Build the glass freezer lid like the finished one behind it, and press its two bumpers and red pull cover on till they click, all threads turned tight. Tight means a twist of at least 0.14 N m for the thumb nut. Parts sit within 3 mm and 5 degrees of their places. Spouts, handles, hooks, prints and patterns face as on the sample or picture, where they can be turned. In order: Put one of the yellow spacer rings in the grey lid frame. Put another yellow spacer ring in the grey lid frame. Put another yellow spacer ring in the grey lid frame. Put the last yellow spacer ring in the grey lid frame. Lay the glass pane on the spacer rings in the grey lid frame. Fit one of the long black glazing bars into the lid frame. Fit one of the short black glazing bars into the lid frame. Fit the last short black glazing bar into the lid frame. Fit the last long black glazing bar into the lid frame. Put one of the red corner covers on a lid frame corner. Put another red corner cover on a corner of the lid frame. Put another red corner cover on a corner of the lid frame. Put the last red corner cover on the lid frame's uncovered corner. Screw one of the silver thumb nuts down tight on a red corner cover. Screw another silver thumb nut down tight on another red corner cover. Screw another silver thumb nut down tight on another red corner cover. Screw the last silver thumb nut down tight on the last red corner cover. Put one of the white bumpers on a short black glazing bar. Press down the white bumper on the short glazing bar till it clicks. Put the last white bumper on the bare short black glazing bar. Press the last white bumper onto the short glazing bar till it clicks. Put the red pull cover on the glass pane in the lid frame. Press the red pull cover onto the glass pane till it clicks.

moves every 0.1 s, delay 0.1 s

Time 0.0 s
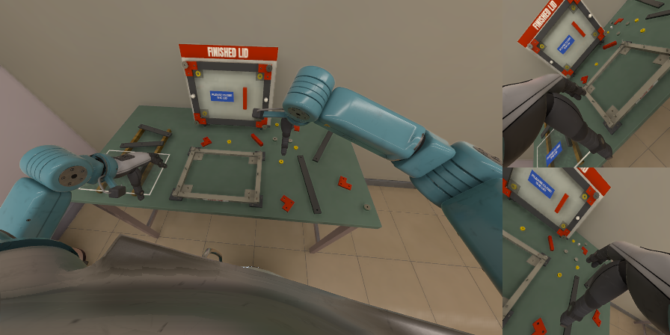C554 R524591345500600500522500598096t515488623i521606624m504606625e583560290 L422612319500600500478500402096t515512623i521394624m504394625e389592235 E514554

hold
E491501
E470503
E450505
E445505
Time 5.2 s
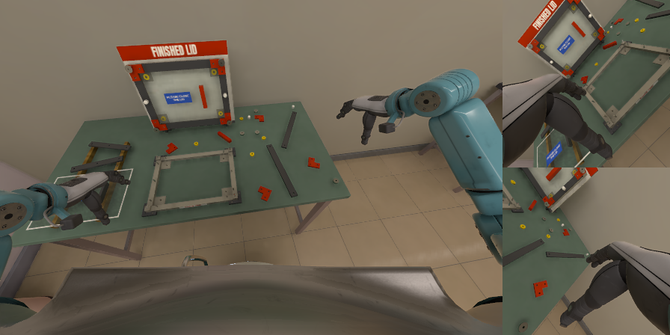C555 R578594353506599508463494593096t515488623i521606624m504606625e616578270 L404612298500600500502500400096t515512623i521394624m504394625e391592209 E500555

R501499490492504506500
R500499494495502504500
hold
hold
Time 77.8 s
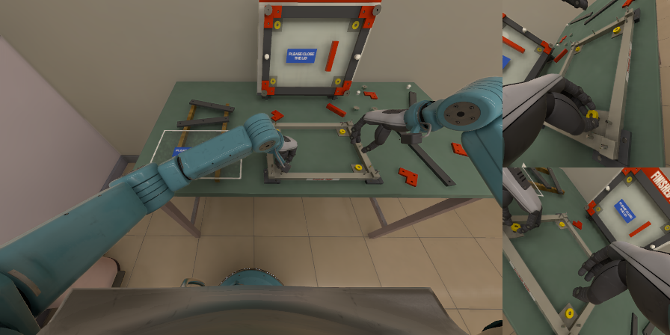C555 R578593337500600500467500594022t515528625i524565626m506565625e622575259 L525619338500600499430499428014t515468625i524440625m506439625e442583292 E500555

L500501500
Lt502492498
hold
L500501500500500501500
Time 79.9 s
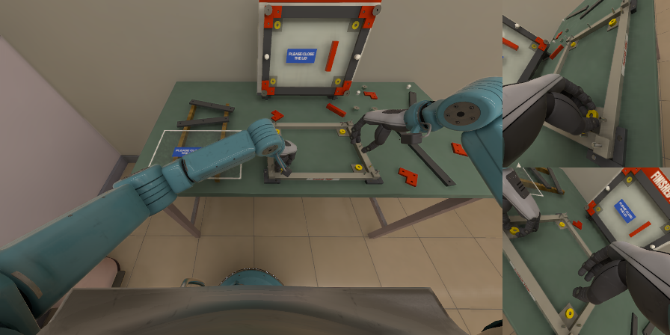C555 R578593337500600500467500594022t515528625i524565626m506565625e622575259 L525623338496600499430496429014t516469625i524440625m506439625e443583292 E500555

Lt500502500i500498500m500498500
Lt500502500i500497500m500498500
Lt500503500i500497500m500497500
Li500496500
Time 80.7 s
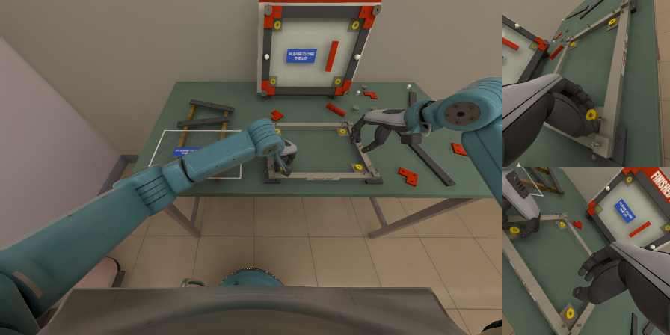C555 R578593337500600500467500594022t515528625i524565626m506565625e622575259 L525623338496600499430496429022t515473625i524435625m506436625e443583292 E500555

R482502503t500490500i500510500m500510500 L499481500500502500500
R468504506500502500500t500485500i500515500m500515500 L494469502500506500500t500502499i500497500m500497500
R457506508500504500500t500485499i500515500m500514500 L485462504500512499500i499498500
R451507509500505500500 L473467507499517499500m500497500
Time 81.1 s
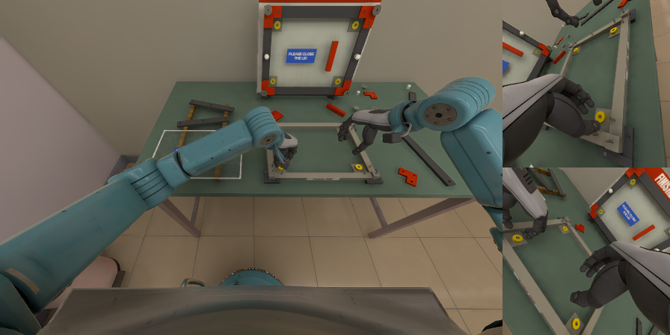C555 R566595339500600500469500595051t515514625i524580626m506580625e615579267 L522612338497600499424497435026t515474624i525432625m506434625e440579295 E500555

R449506509500506500500 L460479511499519499500
R448506509500506500500i500501500 L452491513500519499500m501499500
R448507509500506500500 L449497513500519499500t500499500
R448507509501506500500 L449500513500519499500
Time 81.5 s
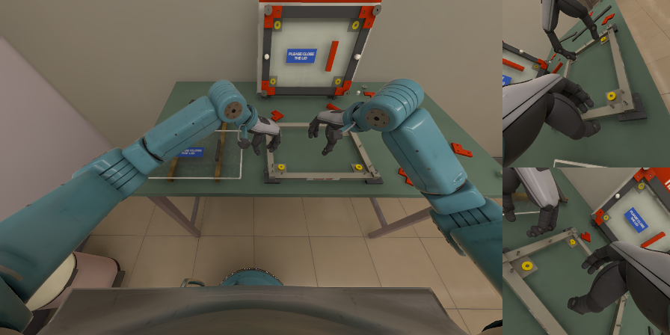C555 R544598343500600499478501598060t515509624i524584626m506584625e599585279 L503606343498600500409498459027t515475624i524432625m507432625e425575295 E500555

R449507509501506500500 L449500514499519500500
R449507509500506500500 L449501514499518500500
R449507510500505500500 L450500513500518499500
R448507509500505500500 L453502512500517499500
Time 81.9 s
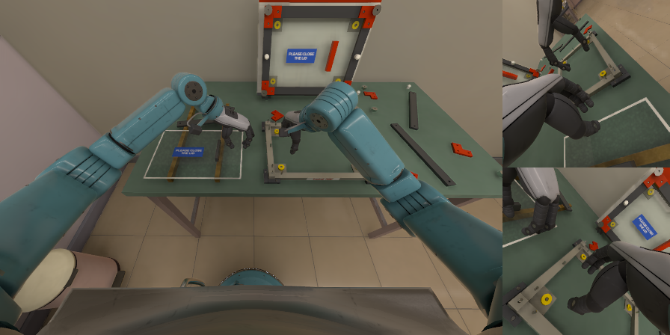C555 R522601346501600499486501599060t515509624i524584626m506584625e580587288 L482606348500600500401500484027t515474624i524432625m507432625e414572293 E500555

R448507509500506501500e459494517 L459503511500514500500
R449507509501506501500e466484520 L469507508500509501500
R450507509501506500500e466480518 L481510505
R454507508501505500500e463486512 L490510503
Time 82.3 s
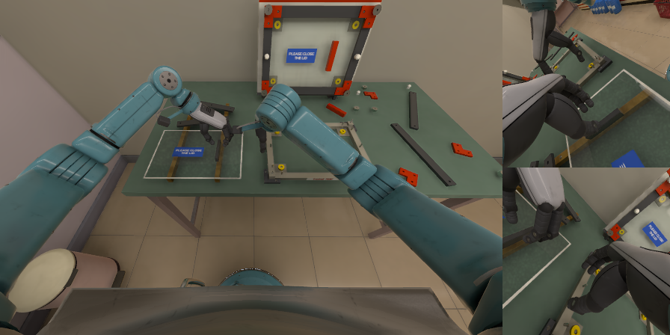C555 R503603349500600500494500600060t515509624i524584626m506584625e567584294 L469608351500600500400500498027t515474624i524432625m507432625e411571293 E500555

R460508507500503500500 L496506501500500500500
R470511505500502501500
R481513503
R490512501
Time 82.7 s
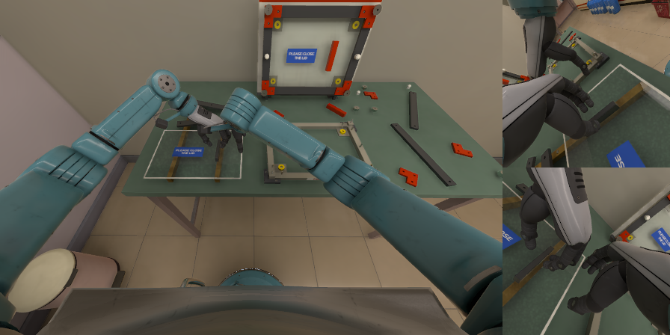C555 R488607351500600499499501600060t515509624i524584626m506584625e553580297 L467610351500600500400500498027t515474624i524432625m507432625e411571292 E500555

hold
hold
hold
R502503500 L502503499
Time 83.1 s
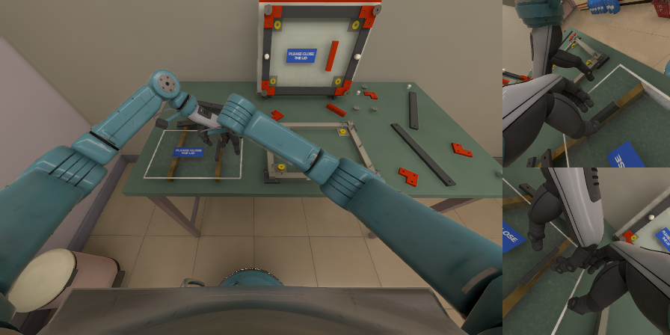C555 R486610352500600500499500600060t515509624i524584626m506584625e551580296 L467610351500600500400500498027t515474624i524432625m507432625e411571292 E500555

R503507499 L503507499
R502512499 L502512499
R501516500 L500515499
R500514500 L500514500
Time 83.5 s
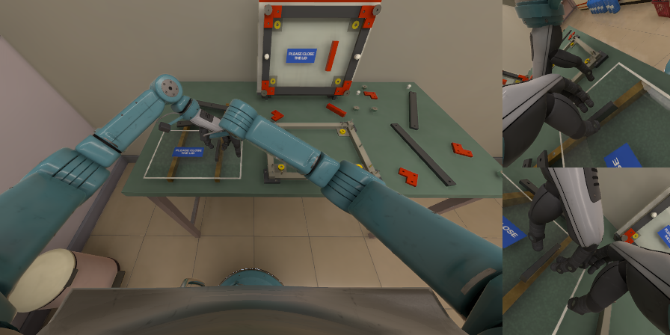C555 R487614351500600500499500600060t515509624i524584626m506584625e551583295 L468614351500600500400500498027t515474624i524432625m507432625e411573292 E500555

R500510500 L500510500
L500505500
hold
hold
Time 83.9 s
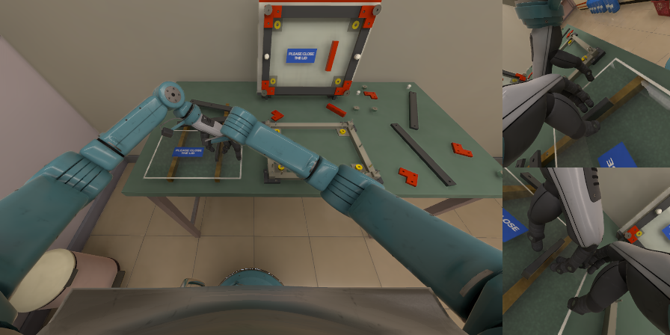C555 R487617351500600500499500600060t515509624i524584626m506584625e552584294 L468617351500600500400500498027t515474624i524432625m507432625e412574291 E500555

Lt500498500i500502500m500502500
Lt500496500i500504500m500504500
L500500500i500504500m500504500
Lt500497500i500504500m500505500
Lt500497500i500504500m500505500
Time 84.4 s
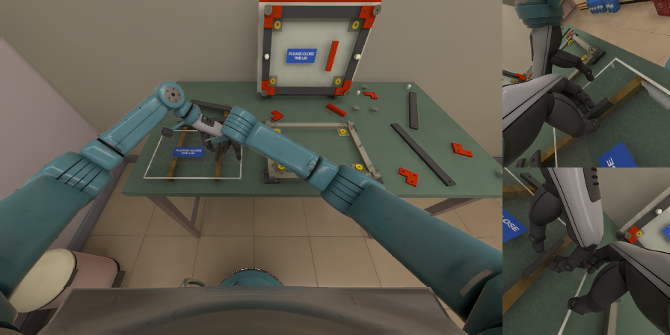C555 R487617351500600500499500600060t515509624i524584626m506584625e552584294 L468617351500600500400500498018t515470624i524437625m507437625e412574291 E500555

Lt500497500i500504500m500505500
Lt500497500i500505500m500505500
Lt500497500i500505500m500505500
Lt500497500i500505500m500505500
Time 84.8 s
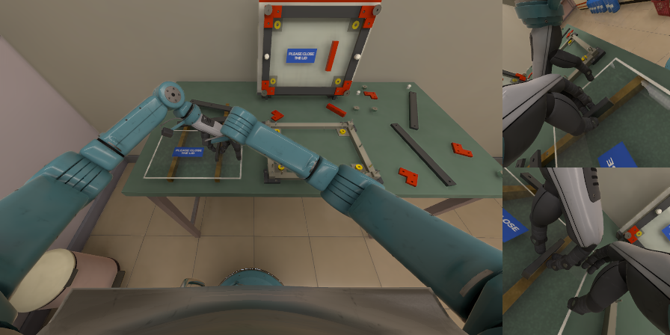C555 R487617351500600500499500600060t515509624i524584626m506584625e552584294 L468617351500600500400500498010t516467624i524442625m507442625e412574291 E500555

Lt500501500i500505500m499500500
Lt501487495i498506497m499507496
Lt503471487i497512494m499513492
Lt505461479i496518491m498519489
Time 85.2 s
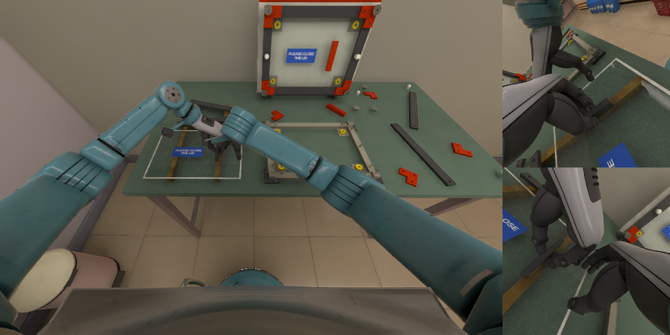C555 R487617351500600500499500600060t515509624i524584626m506584625e552584294 L468617351500600500400500498006t516465623i524444625m507444625e412574291 E500555

Lt505463480m498518490
Lt504463480m497518490
hold
hold
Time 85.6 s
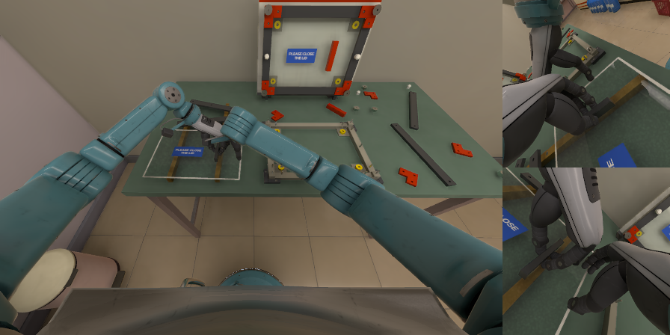C555 R487617351500600500499500600060t515509624i524584626m506584625e552584294 L468617351500600500400500498004t517465623i529446624m506445624e412574291 E500555

R500501500 L500496500
R500502500 L500492500
R500500500 L500488500
R501497500 L501485500t505462480i491517492
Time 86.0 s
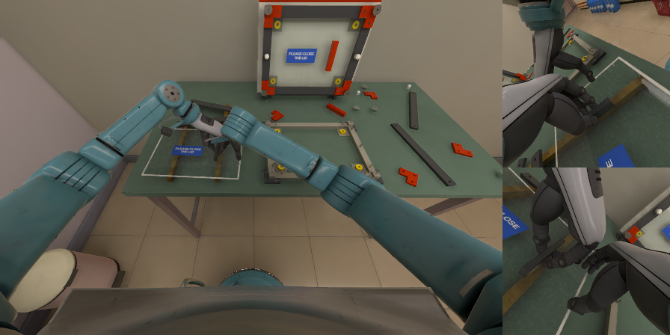C555 R487617351500600500499500600061t515508624i524584626m506584625e551583294 L468615351500600500400500498005t516465623i529446624m506445625e411574291 E500555

R501493499t500501501 L501482500
R501490499 L501478501
R500486499 L500477501i494519490m498520488
R500484500 L500479501
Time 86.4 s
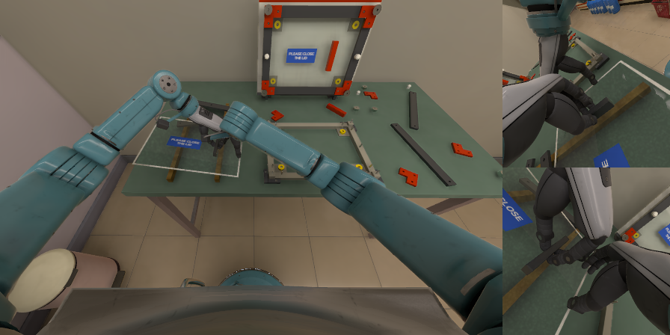C555 R487612351499600500499500600060t515509625i524585626m506584625e551582295 L468607351500600500400500498004t515463623i525444625m507443626e411571293 E500555

R500483500 L500483500
R501485499 L501485500
R500489499t500504500i500498500m500498500 L500489499
R500493500t501509499i500496499m500496499e500494503 L500493500
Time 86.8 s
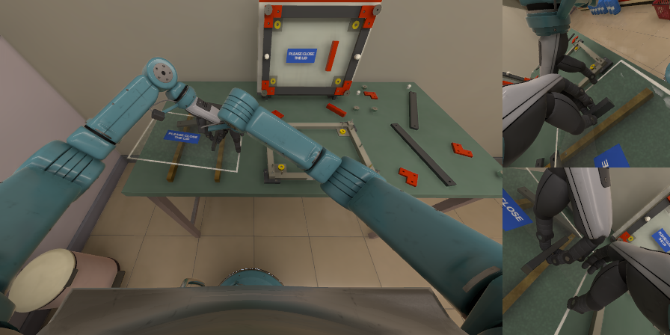C555 R487605351500600500499500600060t515509625i524584626m506584625e551580296 L468602351500600500400500498004t515464623i526445625m508443626e410569293 E500555

R499497500t501511499i500495500m500495499e501495503
Rt501507499m500498500
Rt500501500i500499500m500501500
Rt500497500i500501500
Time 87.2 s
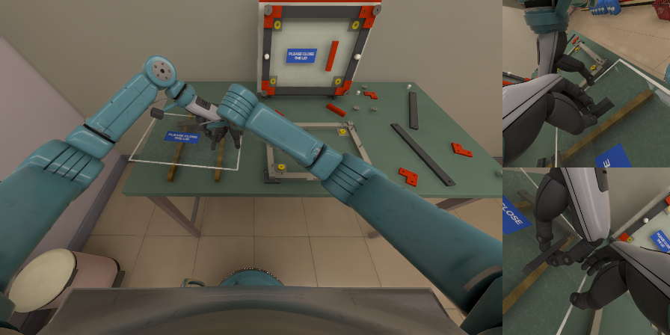C555 R487604351500600500499500600047t515518624i524580625m506580625e551578297 L468602351500600500400500498004t515464623i526445625m508444626e411568294 E500555

Rt500496500i500502500m500502500
Rt500495500m500502500 B500498500
Ri500502500m500502501 B500492501
Rt500496501i500502500 Lt507464481i494520490 B501484501
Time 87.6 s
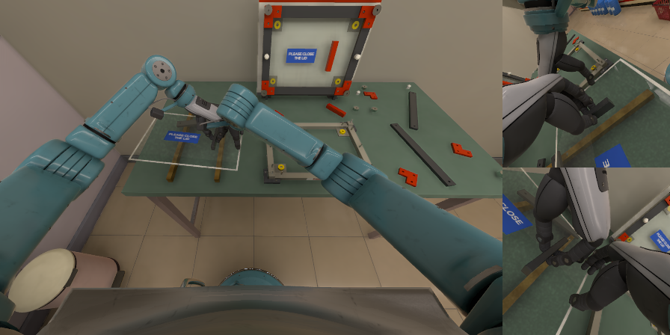C555 R487604352500600500499500600052t515515624i524581625m506582625e551578297 L468602351500600500400500498004t515464623i526445625m508444626e411568294 E500555

B502475501
B502467502
Rt500498500 B502459503
B503452503
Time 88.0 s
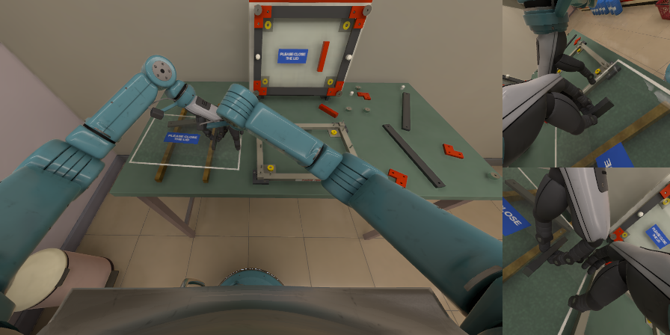C555 R487604352500600500499500600057t515512625i524584625m506583625e551578297 L468602351500600500400500498005t516464623i522444625m507444626e411568294 E500555

B503447503
B503442504
B504438504
R501501499m500501500 B504434505
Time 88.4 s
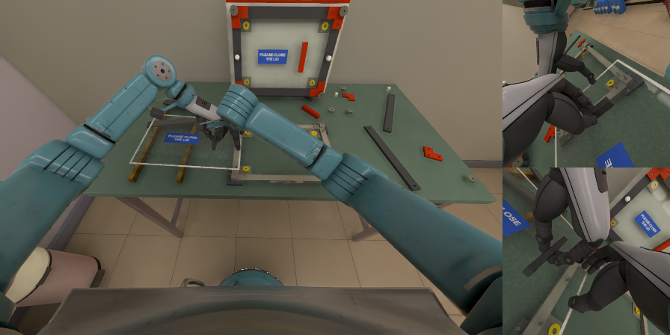C555 R487604352500600500499500600057t515511625i524584625m506583625e551578297 L468602351500600500400500498005t516464623i522444625m507444625e411568294 E500555

B504432505
B504431504
B504432504
B504433505
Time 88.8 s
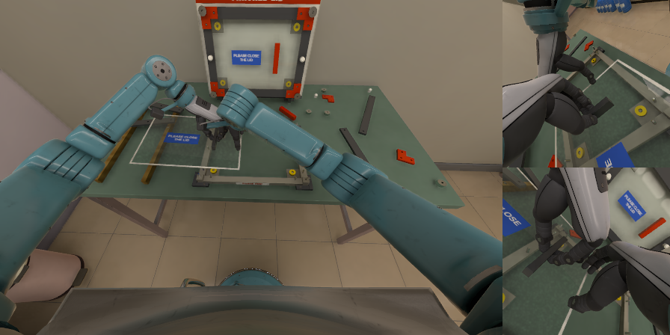C555 R487604352499600500499500600058t515511625i524584625m506584625e551578297 L468602351500600500400500498005t516464623i522444625m507444625e410568294 E500555

B504435505
B504438504
B503442503
B503447503
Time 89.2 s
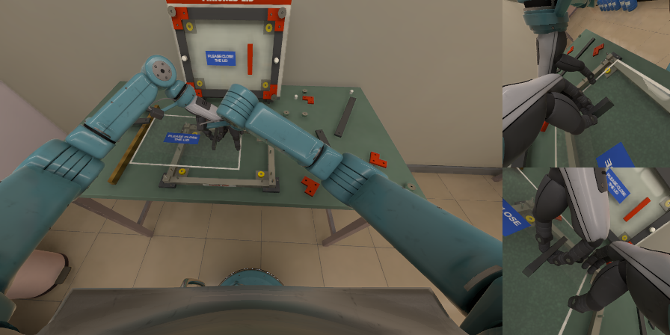C555 R487604352499600500499500600058t515511625i524584625m506584625e551578297 L468602351500600500400500498005t516464623i522444625m507444625e410568294 E500555

B503454503
Lt505465481i498520490m497521487 B502461503
B502468502
B502475502
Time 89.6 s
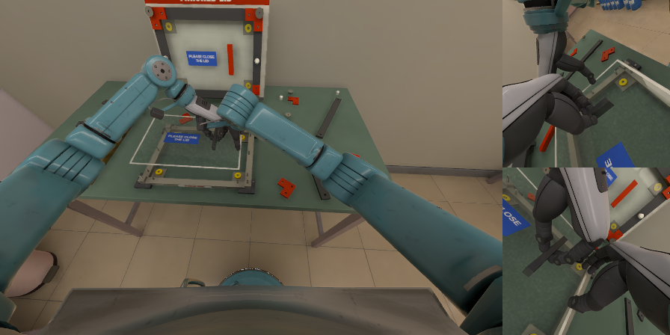C555 R487604352499600500499500600058t515511624i524584625m506584625e551578297 L468602351500600500400500498005t515464623i519444625m507444625e410568294 E500555

B501484501
L499498500 B500493500
L499497499500500500500
hold
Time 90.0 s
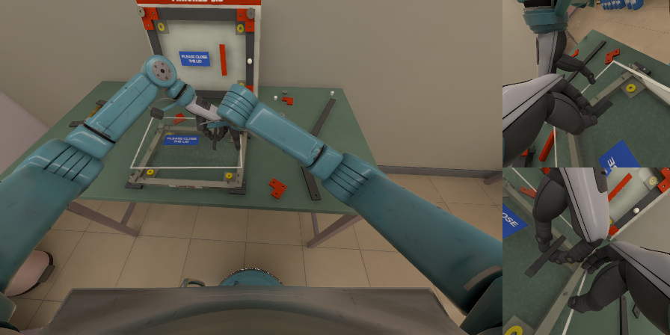C555 R487604352499600500499500600058t515511624i524584625m506584625e551578297 L468602351500600500400500498004t516464623i519444625m506445625e411568294 E500555

L500498500
hold
hold
R496502496500504497500e494495502 L495502500500504497500
R493505494500508495500e487490504 L492506499500508495500t504465481
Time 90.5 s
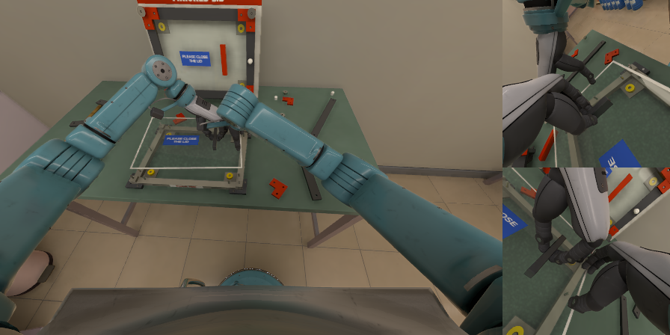C555 R487604351500600500499500600058t515511624i524584625m506584625e550578298 L468602351500600500400500499004t516464623i519444625m506445625e411569294 E500555

R492509494500509494500e486490503 L491510499500508495500
R494512495500507495500e489493502 L493511500500506496500
R497514497e496496502 L496512500500504498500
R499514499e502497502 L499511500
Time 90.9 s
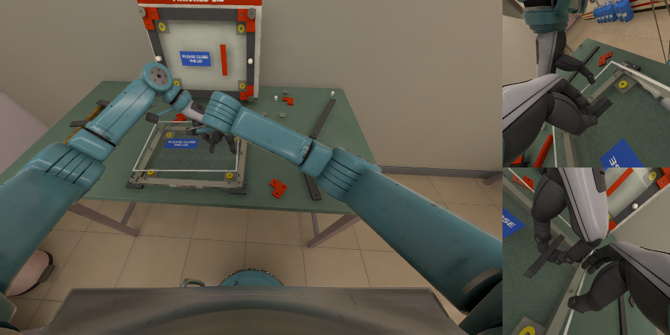C555 R484608349507600500510499599058t515511625i524584625m506584625e546574299 L465607351507600499401507510004t516464623i519444625m506445625e411571293 E500555

R501510500e503498501 L501506500t503465481
hold
hold
hold
